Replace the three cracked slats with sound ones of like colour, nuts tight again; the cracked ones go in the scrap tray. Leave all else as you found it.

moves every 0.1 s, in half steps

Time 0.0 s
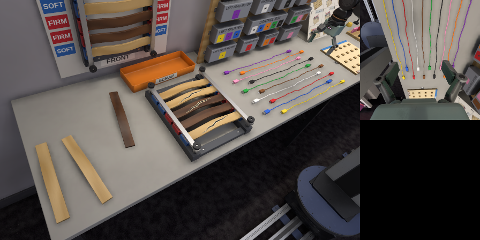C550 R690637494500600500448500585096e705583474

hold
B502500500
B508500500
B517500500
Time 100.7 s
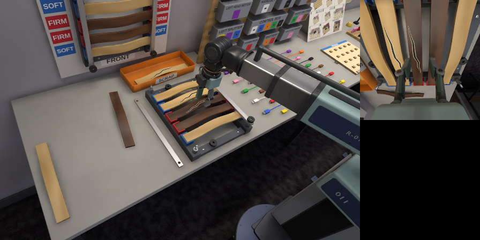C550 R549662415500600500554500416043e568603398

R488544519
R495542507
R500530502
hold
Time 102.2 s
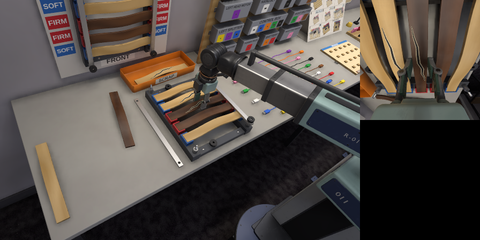C550 R548669417500600500554500416035e567610400

R494488497495500509500
R485492490
R472496483
R468494479
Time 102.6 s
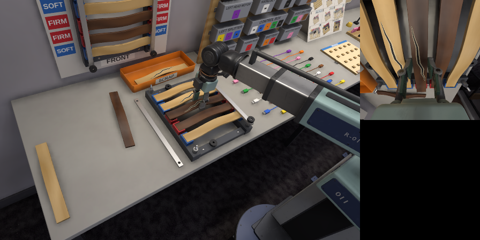C550 R546667415496600498554500416035e567608400

R470480481500500498500
R476460485502500496500
R480446498504500496500
R477446515504498496500
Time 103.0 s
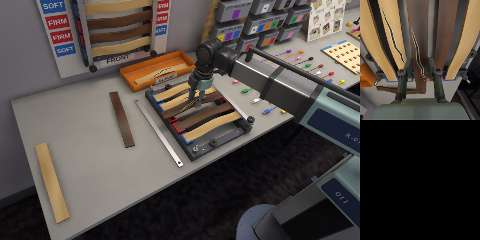C550 R541662413498600499554500416035e562603397

R470460542504498498500
R461478569504498500500
R452494594504498502500
R442500613504496502500
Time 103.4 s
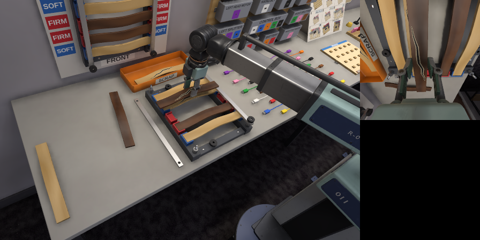C550 R535657423499600501555501416035e555599406

R438500626504496504500
R436500630504496504500
R438498630504498504500
R438500630504496504500
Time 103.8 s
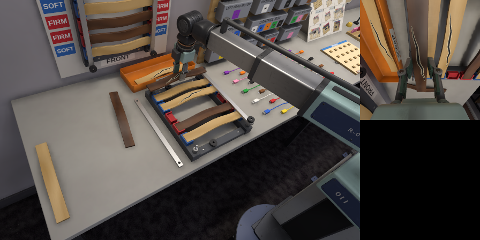C550 R524657446497600503557504418035e544599426

R439502623504496504500
R442506615504496504500
R452518596504498502500
R462536575
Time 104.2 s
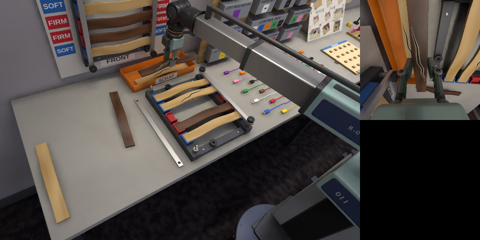C550 R515657464496600505558507419035e534600445

R475548547
R485548528
R493536513502500502500
hold
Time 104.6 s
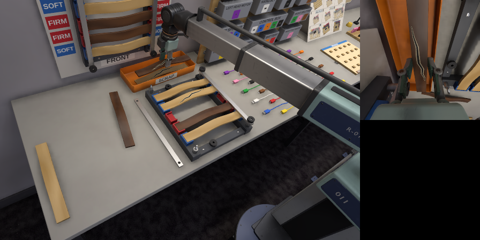C550 R510666473495600506558508419035e530607452

hold
hold
hold
hold
R498514504
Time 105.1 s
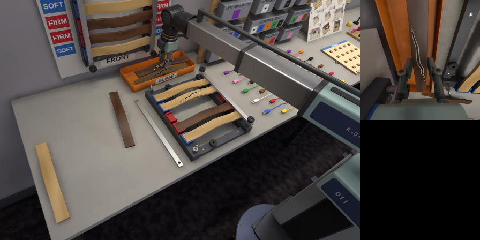C550 R510667473495600507558508419035e530608451

R495528507
R495544509
R496548504
R500542502
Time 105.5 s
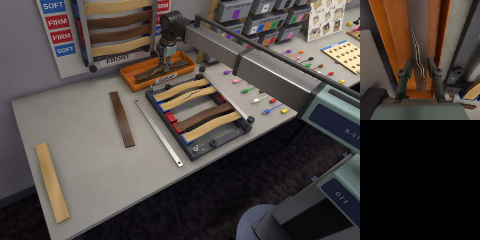C550 R509674474495600507558508419035e529614452

R500530500
R500516500
hold
hold
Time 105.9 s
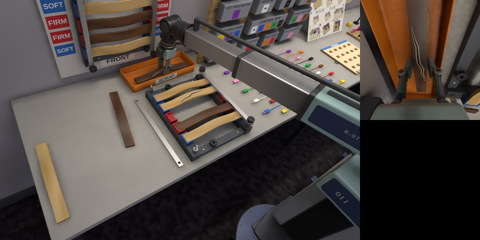C550 R509677474495600507558508419035e529618452

R500500500500500500510
R500500500500500500507
hold
hold
